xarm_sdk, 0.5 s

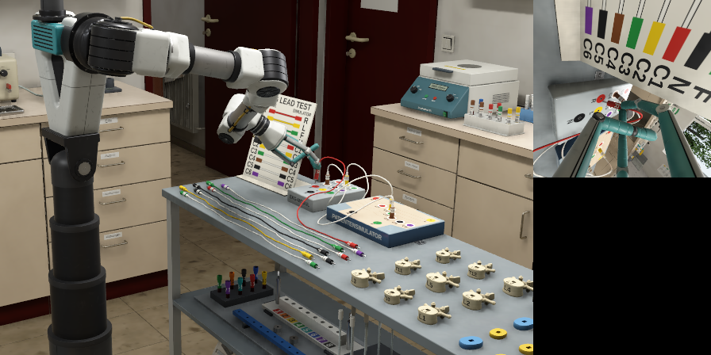R 748 -60 94, 72 -33 -62, 56 -26 79, 32, tips 0 53 154, 5 0 197, -7 5 198. Base. Camera -838 -1829 763, 60 75 -28, 79 -62 2
arm.set_servo_cartesian([748.2, -59.9, 93.7, 128.1, 0.1, 65.5])
arm.set_gripper_position(154)
arm.move_thumb(0.0, 53.2, 154.0)
arm.move_index(4.7, 0.4, 197.0)
arm.move_middle(-7.3, 5.2, 198.1)
base.move(0.0, 0.0, 0.0)

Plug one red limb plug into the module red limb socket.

arm.set_servo_cartesian([751.4, -58.6, 86.5, 128.1, 0.0, 65.5])
arm.set_gripper_position(83)
arm.move_thumb(0.0, 53.1, 154.1)
arm.move_index(-2.5, 0.4, 194.6)
arm.move_middle(-0.3, 2.5, 195.6)
base.move(0.0, 0.1, 0.0)
